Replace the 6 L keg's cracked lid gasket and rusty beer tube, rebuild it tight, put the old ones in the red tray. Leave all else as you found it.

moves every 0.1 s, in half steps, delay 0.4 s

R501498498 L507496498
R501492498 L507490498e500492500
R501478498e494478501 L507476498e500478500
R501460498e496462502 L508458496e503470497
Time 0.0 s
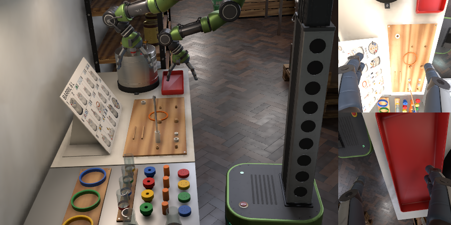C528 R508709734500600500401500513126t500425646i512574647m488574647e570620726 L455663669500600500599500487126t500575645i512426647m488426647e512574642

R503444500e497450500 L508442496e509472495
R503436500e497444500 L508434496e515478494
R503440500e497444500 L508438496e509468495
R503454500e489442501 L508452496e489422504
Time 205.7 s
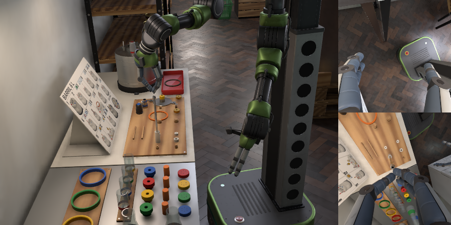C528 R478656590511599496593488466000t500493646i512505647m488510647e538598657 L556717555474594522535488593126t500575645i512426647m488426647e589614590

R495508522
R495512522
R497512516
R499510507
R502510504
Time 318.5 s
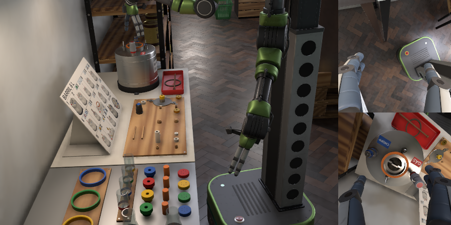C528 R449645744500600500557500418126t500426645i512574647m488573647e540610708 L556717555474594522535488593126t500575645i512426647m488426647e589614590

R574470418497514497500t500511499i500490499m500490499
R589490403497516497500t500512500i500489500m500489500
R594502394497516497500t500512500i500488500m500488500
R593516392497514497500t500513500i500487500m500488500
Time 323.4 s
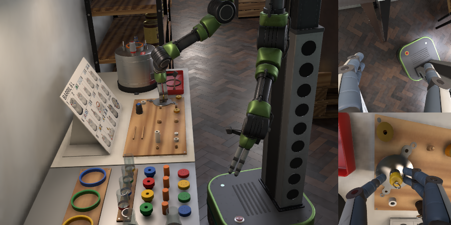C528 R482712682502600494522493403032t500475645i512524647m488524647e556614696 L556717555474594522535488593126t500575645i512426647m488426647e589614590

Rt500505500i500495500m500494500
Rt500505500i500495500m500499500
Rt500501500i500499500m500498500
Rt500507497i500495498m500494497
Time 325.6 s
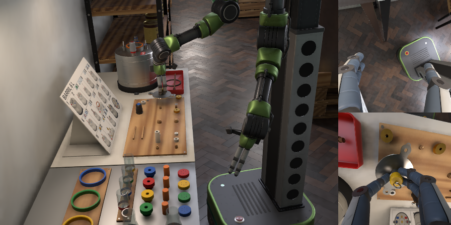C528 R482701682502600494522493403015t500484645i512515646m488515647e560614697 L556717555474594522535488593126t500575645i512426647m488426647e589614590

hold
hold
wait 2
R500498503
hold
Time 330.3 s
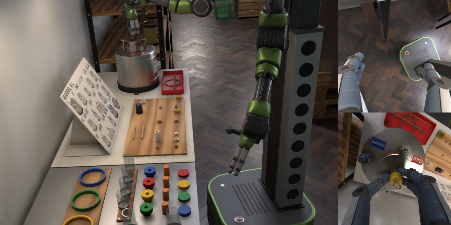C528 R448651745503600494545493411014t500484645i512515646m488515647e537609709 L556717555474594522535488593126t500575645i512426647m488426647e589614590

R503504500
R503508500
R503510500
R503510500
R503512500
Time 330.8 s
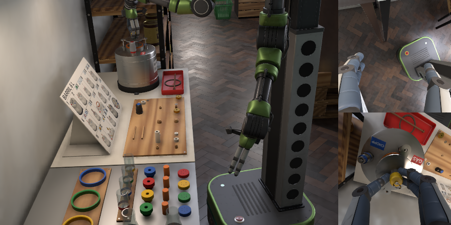C528 R448651745503600494545493411014t500484645i512515646m488515647e537609709 L556717555474594522535488593126t500575645i512426647m488426647e589614590

R503512500
R503512500
R503512500
R503512500
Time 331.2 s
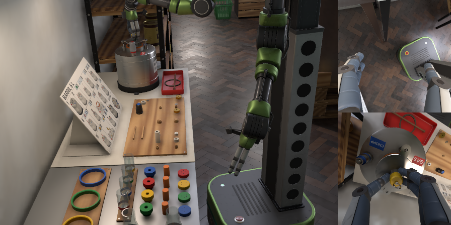C528 R448653745503600494545493411014t500484645i512515646m488515647e537609709 L556717555474594522535488593126t500575645i512426647m488426647e589614590

R503512500
R503512500
hold
hold
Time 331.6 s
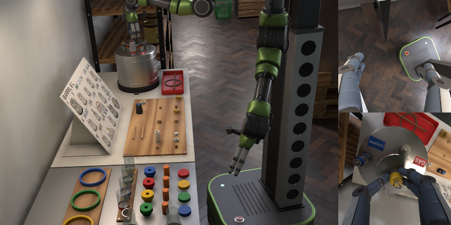C528 R448656745503600494545493411014t500484645i512515646m488515647e538609709 L556717555474594522535488593126t500575645i512426647m488426647e589614590

hold
hold
Rt500508498i500494498m500493498
Rt500501500i500499500m500499500
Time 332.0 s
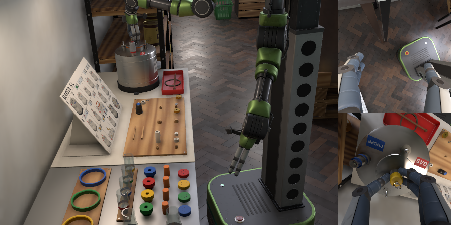C528 R448658745503600494545493411014t500484645i512515646m488515647e538609709 L556717555474594522535488593126t500575645i512426647m488426647e589614590

Rt500499500i500502500m500502500
Rt500498500i500503500m500503500
Rt500497499i500504499m500504499
Rt500492500i500508500m500509500
Rt500486500i500513500m500514500
Rt500488500
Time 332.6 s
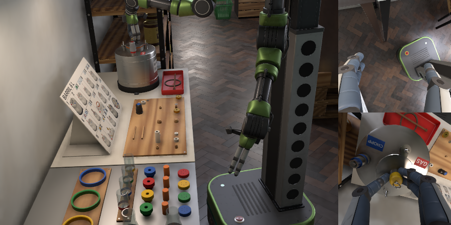C528 R449658745503600494545493411018t500482646i512517647m488517647e538609709 L556717555474594522535488593126t500575645i512426647m488426647e589614590

Rm500507500
hold
R500496500
R502482501i500501500
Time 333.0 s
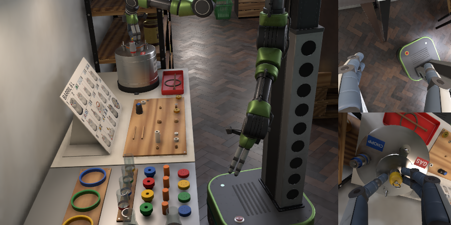C528 R449658745503600494545493411033t500475645i512524646m488525647e538609709 L556717555474594522535488593126t500575645i512426647m488426647e589614590

R503460500
R507440495502504501500
R512430489506512502500
R515434484509518505500
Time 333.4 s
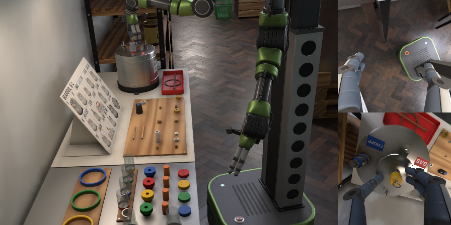C528 R448657745503600494545493411047t500467645i512531647m488532647e538609709 L556717555474594522535488593126t500575645i512426647m488426647e589614590

R519444482509520505500
R514462486507516503500
R509480492
hold
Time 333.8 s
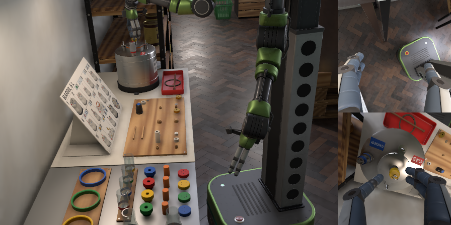C528 R449649744502600496542495409047t500467645i512532647m488532647e538609708 L556717555474594522535488593126t500575645i512426647m488426647e589614590

hold
hold
hold
R503498500
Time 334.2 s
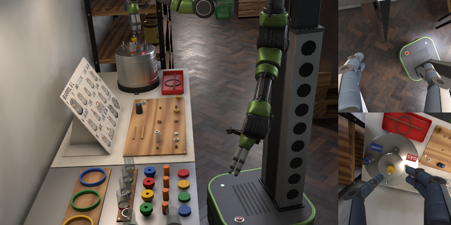C528 R451643742500600500535500406048t500467645i512532647m488532647e539609707 L556717555474594522535488593126t500575645i512426647m488426647e589614590

Rt500496502i500504502m500504501
Rt500483504i500517504m500517503
Rt500470503i500527503m500531502
Rt500468500i500535499m500534499
Rt500473496i500528496m500527496
hold
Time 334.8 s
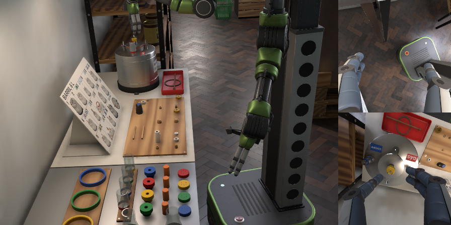C528 R451643742500600500534500406058t500462647i512537649m488536648e539609707 L556717555474594522535488593126t500575645i512426647m488426647e589614590

Rm500507498
hold
R503498500t500502500i500498500m500497500
R506484492500496500500t500511500i500489500m500488500
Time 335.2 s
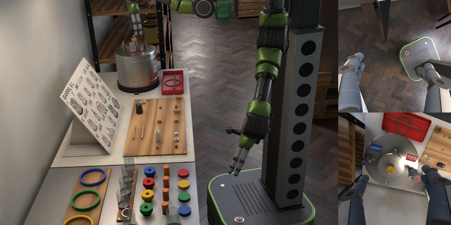C528 R451643742500600500534500406126t500428646i512571647m488571647e539609707 L556717555474594522535488593126t500575645i512426647m488426647e589614590

R512468482502488501500t500512500i500488500m500488500
R522464466502482501500t500511500i500489500m500489500
R531474453502478501500t500511500i500489500m500489500
R537486442502478501500t500511500i500489500m500488500
R538494438502478501500t500511500i500489500m500489500
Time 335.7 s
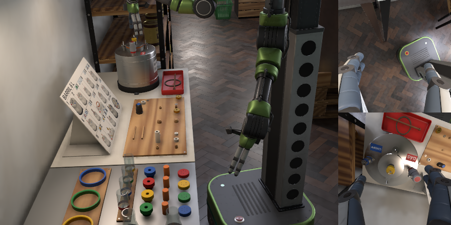C528 R451642741500600500535500406117t500432646i512567647m488566647e539610707 L556717555474594522535488593126t500575645i512426647m488426647e589614590

R539500436500478500500t500511500i500489500m500489498
R539504436500478500500t500511495i500489495m500488493
R538508438500480500500t500511491i500489491m500488488
R536512437500480500500t500513485i500487485m500487486
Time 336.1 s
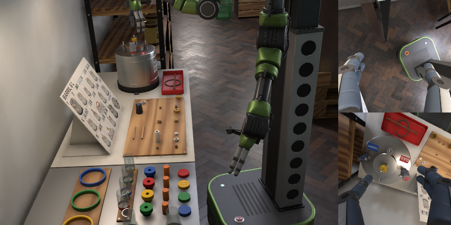C528 R455638735499600501545501411094t500444646i512555647m488554647e544611705 L556717555474594522535488593126t500575645i512426647m488426647e589614590

R533518437500478500500t500512488i500489488m500489490
R530524437499478502500t500511492i500489492m500489495
R528530440499478502500t500511497i500490497m500490498
R524536442500478503500t500510499i500490499m500494500
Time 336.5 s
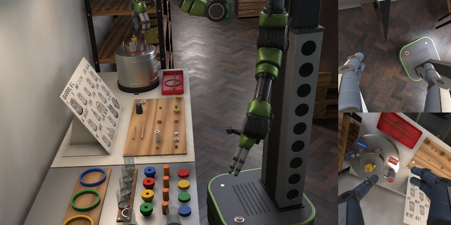C528 R462638723499600501556502417061t500459640i512539641m488536638e554613701 L556717555474594522535488593126t500575645i512426647m488426647e589614590

R519544445502478501500t500506500i500495500m500495500
R513550449502478501500t500505500i500495500m500495500
R509554454500480500500t500502499i500499499m500498499
R507556457500480500500t500504498i500497499m500497499
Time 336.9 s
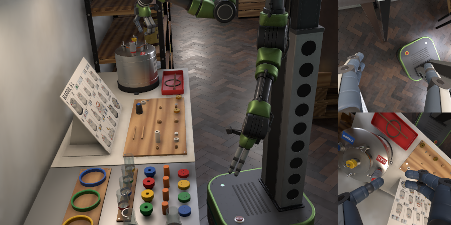C528 R466642713498600501566502425034t500473630i512525631m488524631e562614700 L556717555474594522535488593126t500575645i512426647m488426647e589614590

R503560461499482502500t500501500i500499500m500499500
R501562464499482502500t500502499i500498500m500498500
R498564468499484502500t500503499i500498499m500497499
R496564471502484501500t500500501i500500501m500500501
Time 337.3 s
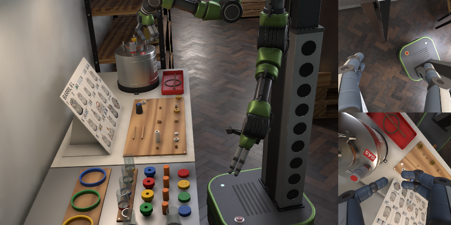C528 R468651705498600502575503434023t500479629i512520630m488519630e567614700 L556717555474594522535488593126t500575645i512426647m488426647e589614590

R494566472502484501500i500499500
R493566474500484503500i500500501m500501501
R493566474499484502500
R492566475499486502500
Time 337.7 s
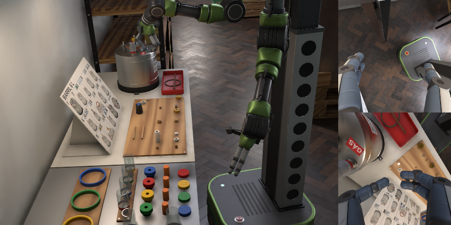C528 R468661699497600502581503441018t500482628i512518630m488517630e569614700 L556717555474594522535488593126t500575645i512426647m488426647e589614590

R492566475500486500500
R493568477502486501500
R494568479500486503500
R495568481500486503500
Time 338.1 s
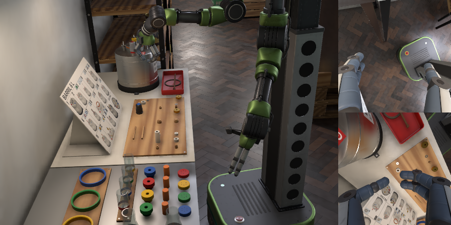C528 R467672694496600502586504449020t500481630i512518631m488518631e568614700 L556717555474594522535488593126t500575645i512426647m488426647e589614590

R494568482499488502500
R495570483500488500500
R497570487500490500500
R498572490500490500500
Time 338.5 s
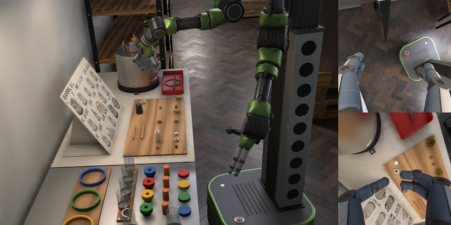C528 R465683690496600502590505456020t500481630i512518631m488518631e566614700 L556717555474594522535488593126t500575645i512426647m488426647e589614590

R499570494
R500572497499494502500
R503572500
R502570501500496503500
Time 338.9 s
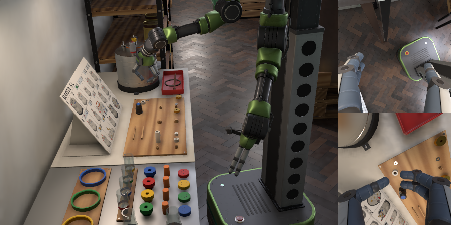C528 R464693688496600502592505461020t500481630i512518631m488518631e563614699 L556717555474594522535488593126t500575645i512426647m488426647e589614590

R502562501
R502548501
R503532500
hold
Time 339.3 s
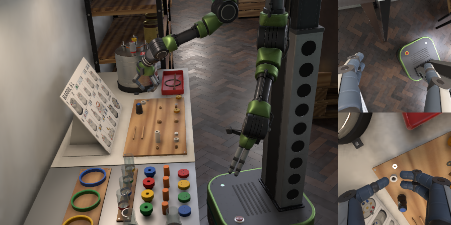C528 R464705687495600502593505465020t500481630i512518631m488518631e559614698 L556717555474594522535488593126t500575645i512426647m488426647e589614590

hold
R502500501
hold
hold
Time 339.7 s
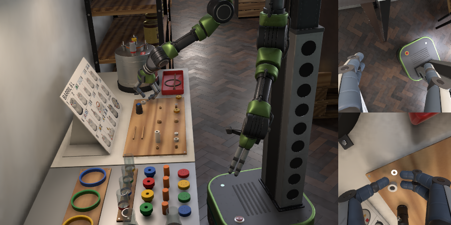C528 R464714687495600502594506466020t500481630i512518631m488518631e554613697 L556717555474594522535488593126t500575645i512426647m488426647e589614590

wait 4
R500500503
hold
hold
R502498501
hold
hold
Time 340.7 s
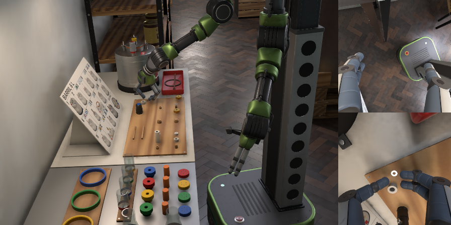C528 R464715687495600502594506466020t500481630i512518631m488518631e554613697 L556717555474594522535488593126t500575645i512426647m488426647e589614590

R503504500
R501508498
R501512498
R500512500
R500512500
hold
